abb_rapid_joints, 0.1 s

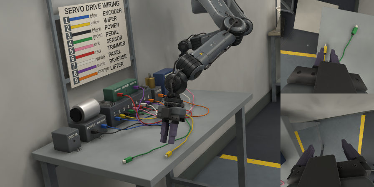R joints -39 4 -6 121 12 -76 13, 221 -238 847, 9 -2 -100, -29 -96 -1, 94. L joints -41 35 51 74 -43 -33 79, 111 788 878, 16 39 -91, 93 -36 0, 23. Torso joints 578. Base. Camera -197 2014 1411, 29 -92 -27, -96 -27 -11
T_ROB_R: MoveAbsJ [-38.9,3.9,-6.4,120.8,11.7,-76.3,13.0], vmax, fine, tool0;
T_ROB_R: g_MoveTo 94.0;
T_ROB_L: MoveAbsJ [-41.3,35.2,50.8,74.1,-42.6,-33.5,79.3], vmax, fine, tool0;
T_ROB_L: g_MoveTo 22.8;
Set_torso [578.1];
Set_base [0.0,0.0,0.0];

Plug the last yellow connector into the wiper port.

T_ROB_L: MoveAbsJ [-40.8,35.4,50.2,72.6,-41.3,-32.8,78.3], vmax, fine, tool0;
